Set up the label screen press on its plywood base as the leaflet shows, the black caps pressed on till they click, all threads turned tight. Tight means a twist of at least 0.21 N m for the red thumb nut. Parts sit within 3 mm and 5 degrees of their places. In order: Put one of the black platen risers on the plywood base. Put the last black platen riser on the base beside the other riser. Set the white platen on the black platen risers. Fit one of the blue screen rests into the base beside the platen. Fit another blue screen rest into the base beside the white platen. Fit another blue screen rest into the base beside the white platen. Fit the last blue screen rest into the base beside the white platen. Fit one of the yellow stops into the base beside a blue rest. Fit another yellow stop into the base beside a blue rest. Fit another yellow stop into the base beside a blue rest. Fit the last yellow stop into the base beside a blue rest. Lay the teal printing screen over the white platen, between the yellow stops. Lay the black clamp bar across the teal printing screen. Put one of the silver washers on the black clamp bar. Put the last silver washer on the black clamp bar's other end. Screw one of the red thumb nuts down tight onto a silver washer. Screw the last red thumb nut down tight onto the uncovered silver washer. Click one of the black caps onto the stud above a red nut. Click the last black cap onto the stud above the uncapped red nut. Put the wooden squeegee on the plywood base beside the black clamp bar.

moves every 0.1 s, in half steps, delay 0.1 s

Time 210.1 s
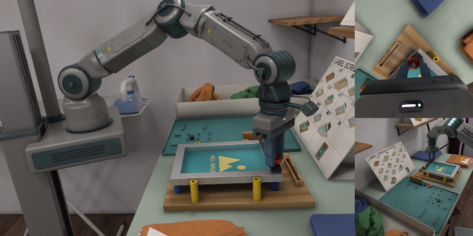C519 R551592417501600499427500432028e498501480

R499502504502498501511
hold
R499502502500494500500
R498502499500458500500
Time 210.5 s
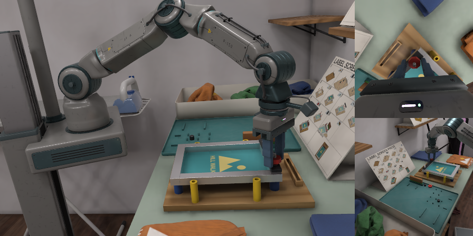C519 R551592417500600500427500431039e498501480

R498500499501414498500
R500498500501394498500
R500498500500390500500
R500500500500388500500
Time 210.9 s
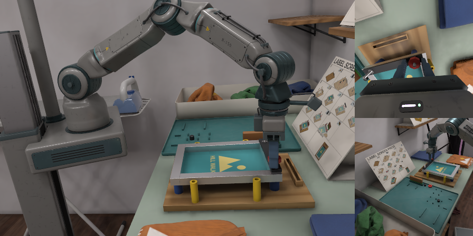C519 R551592417500600500482500402039e496498477

R500500500501388498500
R500500500501390498500
R500498500498390499500
R500498500498390499500
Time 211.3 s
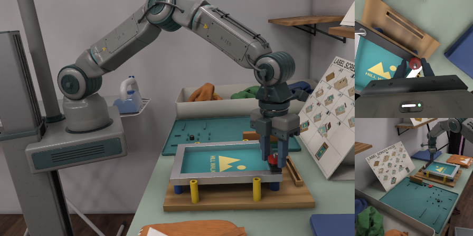C519 R551593417500600500561500421039e493496472

R500500500501390498500
R500500500503390500500
R500498500500390500500
R500498500498390499500
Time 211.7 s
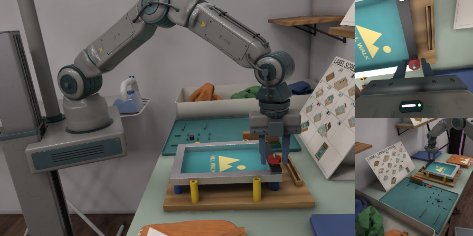C519 R551592417500600500600500492039e490494466

R500500500500390500500
R498502499500390500500
R500500500500390500500
R500498500501390498500
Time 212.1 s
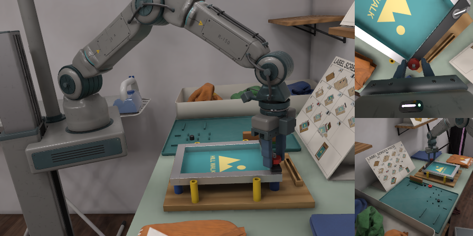C519 R551593417500600500573500569039e486492461

R500500500501388498500
R498500499500388500500
R500500500500390500500
R500500500500390500500e481504467
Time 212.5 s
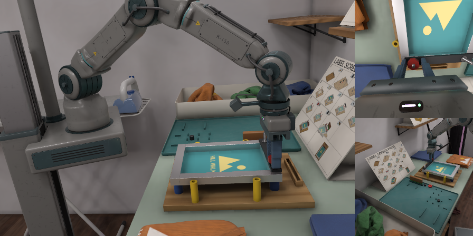C519 R551592417500600500497500600039e483492455

R500500500500390500500
R500500500500390500500
R500500500500390500500
R500498500501390498500
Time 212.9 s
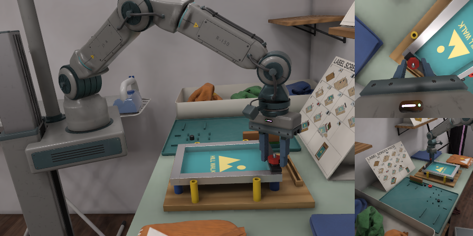C519 R551593417500600500424500565039e479493449

R500498500501390498500
R500500500500390500500
R500502500500390500500
R500500500500390500500
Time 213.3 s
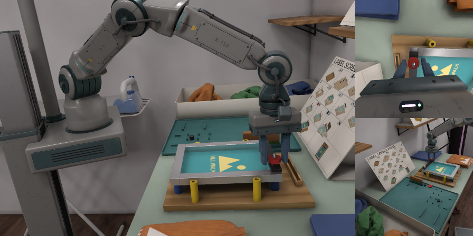C519 R551592417500600500401500487039e476495443

R500498500500394500500
R500500500500432500500
R498502499501476498500
R500500500501496498500
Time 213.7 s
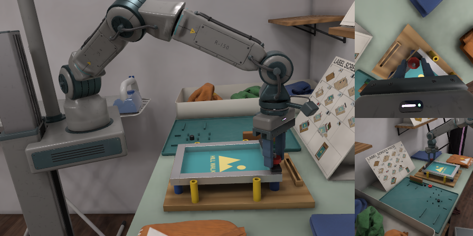C519 R551592417500600500427500432039e474497439

R500498500500500500460
hold
hold
hold
R500500500500506500500
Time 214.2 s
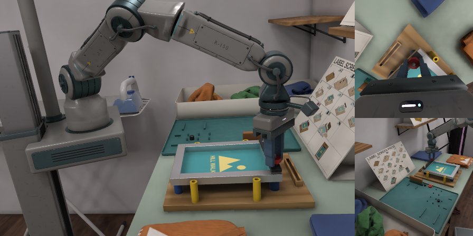C519 R551592417500600500427501431029e473497439

R500500500500542500500
R499500502500586500500
R499500502500606500500
R499500502499610502500
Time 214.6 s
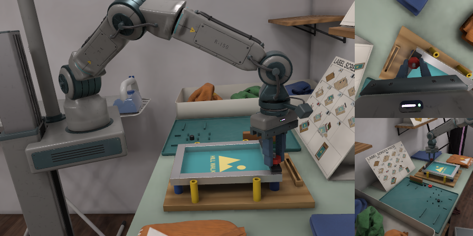C519 R551592417501600500409501458028e474496441

R499500502499610502500
R499500502499610502500e511492521
R499502502500610500500
R499502502502612501500
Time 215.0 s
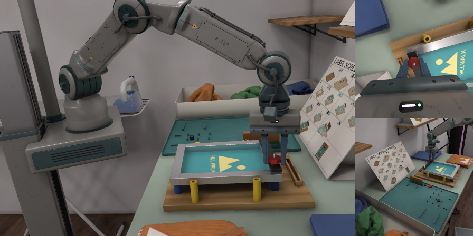C519 R551592417501600500408501539028e477494446

R497502503500612503500
R497502503500610503500
R497502503502610501500
R497502503502610501500
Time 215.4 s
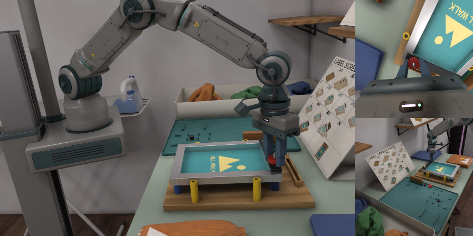C519 R551592417501600500468501595028e481492452

R497502503502610501500
R496502505502612501500
R496502505502612501500
R496502505502610501500
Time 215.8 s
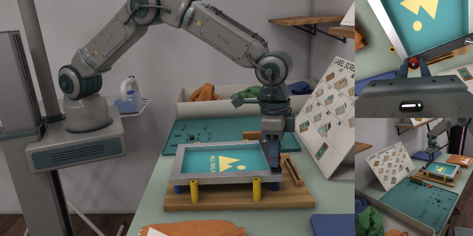C519 R551592416501600499549500587028e484492458

R496502505503610503500
R498502506503610503500
R498502506502610501500
R498502506502610501500
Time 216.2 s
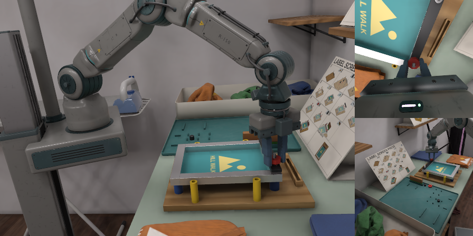C519 R551592416501600499597500522028e488493464

R498502506502610501500
R498502506502612501500
R498504506502612501500
R499504504502610501500
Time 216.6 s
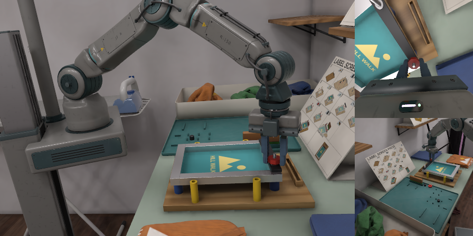C519 R551592416501600499582499442028e491494469

R499504504502610501500
R499504504502610501500
R499504504502610501500
R499504504502610501500
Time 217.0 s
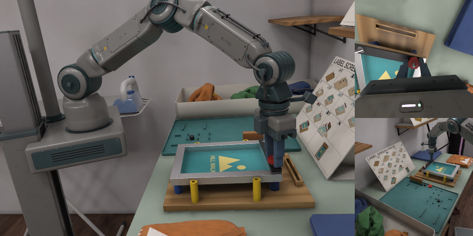C519 R551592416501600500512499401028e495497475

R499504504502610501500
R499504504502606501500
R499504504502570501500
R499504504502526501500
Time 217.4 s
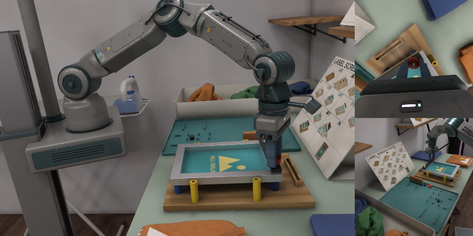C519 R551592416501600499435500424028e498500480

hold
hold
R499504504502498501511
hold
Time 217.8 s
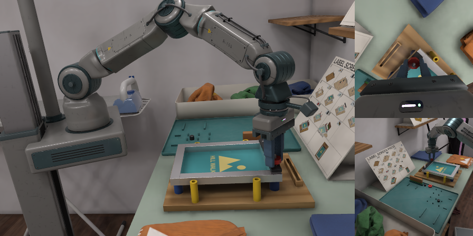C519 R551592416501600499427500432028e498501480

hold
hold
R498500499502478501500
R500500500501436498500
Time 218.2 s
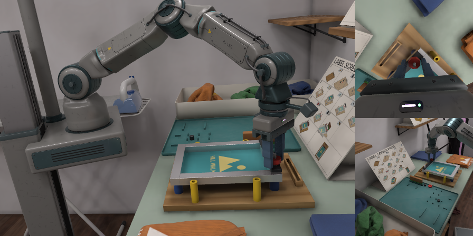C519 R551593417500600500427500431039e498501480

R500500500501402498500
R500498500500390500500
R500498500500390500500
R500500500500390497500
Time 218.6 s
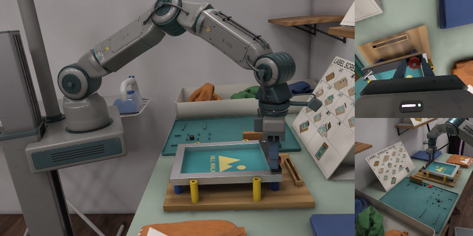C519 R551593417500600500482500402039e496498477

R500500500501390498500
R500500500500390500500
R500500500500388500500
R500498500501388498500
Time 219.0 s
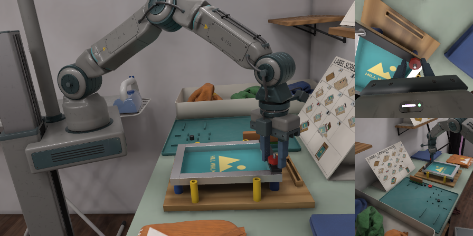C519 R551593417500600500561500421039e493496472

R500498500501390498500
R500500500501390498500
R500500500500390500500
R498498499500390500500
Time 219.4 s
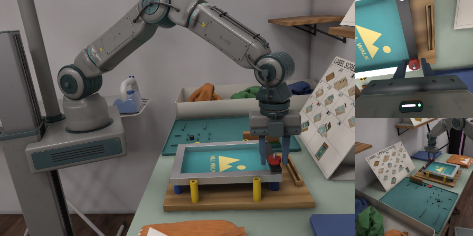C519 R551593417500600500600500493039e490493466

R500498500501390498500
R500500500501390498500
R500500500500390500500
R500500500498390499500
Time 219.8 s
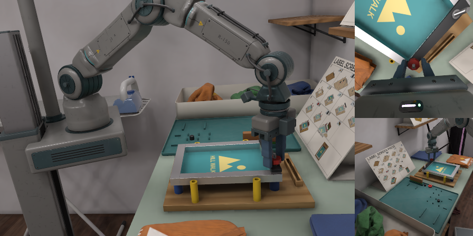C519 R551593417500600500572499569039e486492460

R500500500501390498500e478500467
R498500499500390500500
R498500499500390500500
R502500501500390500500
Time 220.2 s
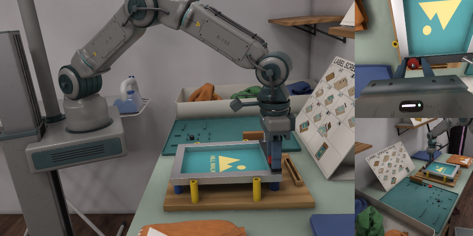C519 R551593417500600500497500600039e482492454

R500500500500390500500
R500500500500390500500
R500500500501388498500
R500500500501388498500
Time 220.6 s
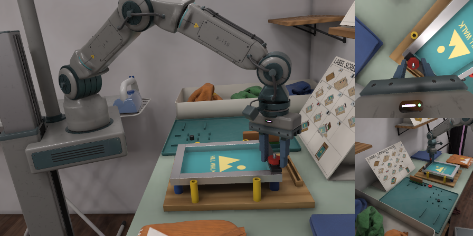C519 R551593417500600500424500565039e479494448

R498498499500390500500
R500500500500390500500
R500500500500390500500
R500500500500390500500
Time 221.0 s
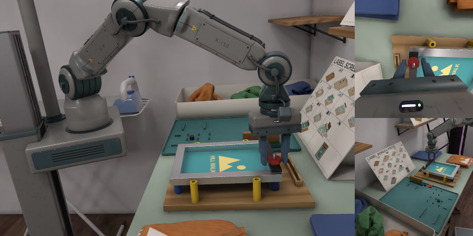C519 R551593417500600500401500486039e476496443

R500498500500412500500
R500500500501454498500
hold
R500500500500500500500
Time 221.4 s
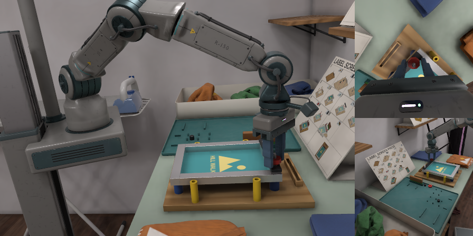C519 R551593417500600500427500432039e474497439

R502500501500502500460
hold
R499500502500500500500
hold
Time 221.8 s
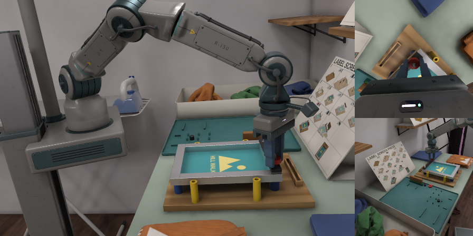C519 R551593417500600500427501432029e474498439

R499500502500520500500
R499500502500564500500e505494510
R499500502500598500500
R499500502499608502500
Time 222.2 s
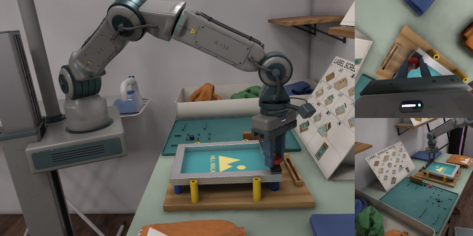C519 R551593417501600500414501448028e474497440

R499500502499610502500
R499500502499610502500
R499500502500610500500
R499500502502610501500
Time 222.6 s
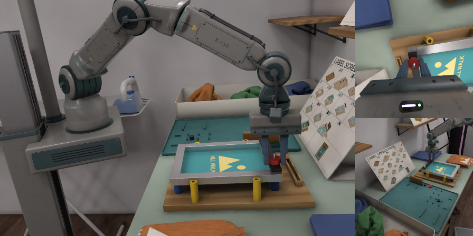C519 R551593417501600500404501527028e477494445

R497500503500610503500
R497500503500610503500
R497500503502610501500
R497500503502610501500
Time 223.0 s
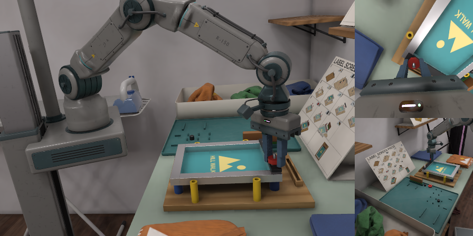C519 R551593417501600500455501589028e480493451

R497502503502610501500
R497502503502610501500
R496502505502608501500
R496502505502608501500
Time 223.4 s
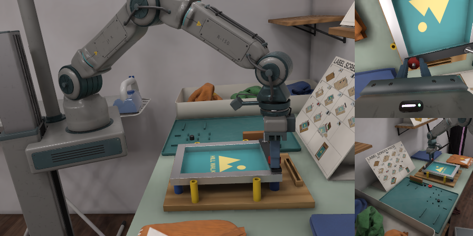C519 R551593416501600499535500594028e484492457

R496502505502610501500e514502520
R496502505502610501500
R498502506502610501500
R498502506502610501500
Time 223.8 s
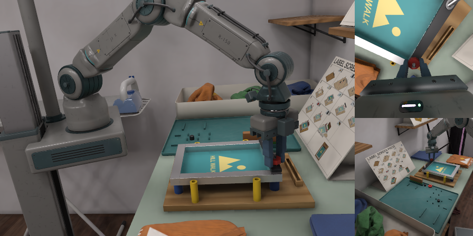C519 R551593416501600499592500539028e487492462

R498502506503610500500
R498502506503610500500
R498502506503610500500
R498502506502610501500
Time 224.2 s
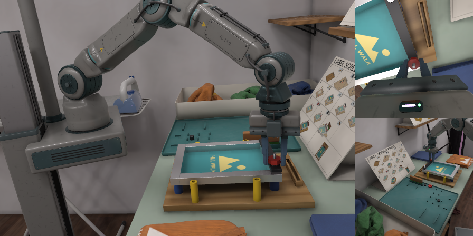C519 R551593416501600499591499459028e491494468

R499502504502610501500
R499502504502608501500
R499502504502608501500
R499502504502610501500
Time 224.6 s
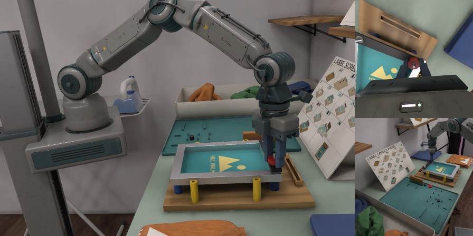C519 R551593416501600499532499405028e494496473

R499504504502610501500
R499504504502610501500
R499504504502590501500
R499504504502548501500
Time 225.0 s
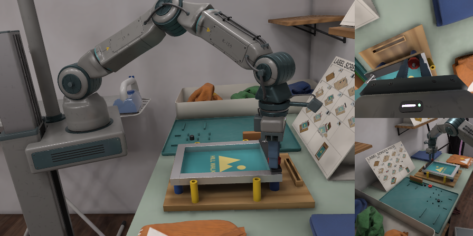C519 R551593416501600499453500412028e497500478

hold
hold
R499502502502506501512
R500494500500506500500
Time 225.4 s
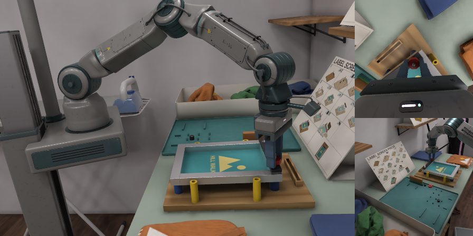C519 R551593416501600499437500422028e498500479

R500466500499502502500
R499440504500492500497
R494440519500462500500
R489456533500432500500
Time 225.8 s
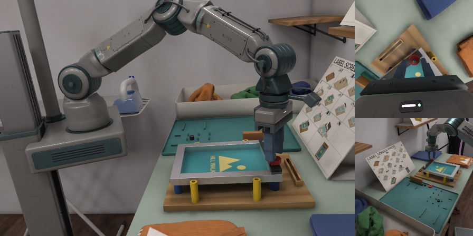C519 R551586417500600499437500422037e497497480

R489480543500418500500
R487498545500414500500
R487508545500412500500
R487510545500412500500
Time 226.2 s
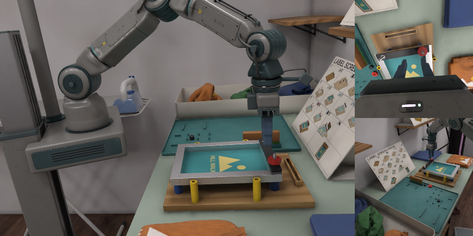C519 R548581425501600499490499401037e491488484

R487508545500412500500
R487508545502412501500
R487508545502414501500
R487508545500414500500
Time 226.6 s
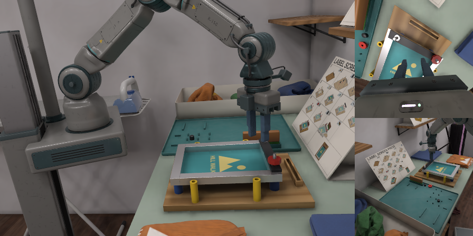C519 R546583435501600499554499416037e486481486

R487508545500412500500
R487508542500412500500
R487508542500412500500
R487508545502412501500
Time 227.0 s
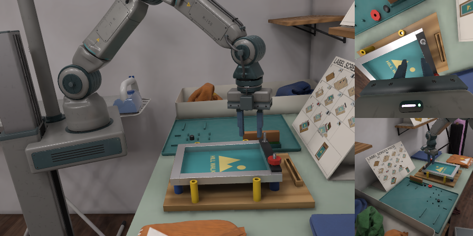C519 R543585445501600499594499467037e482476486

R487508545502412501500
R489508543500412500500e481484488
R486508543500414500500
R486508543500414500500
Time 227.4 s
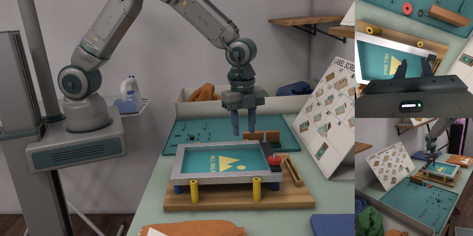C519 R540587455500600499594500533037e478472484

R487510545500412500500
R487508545500412500500
R487508542500414500500
R489508543500412503500
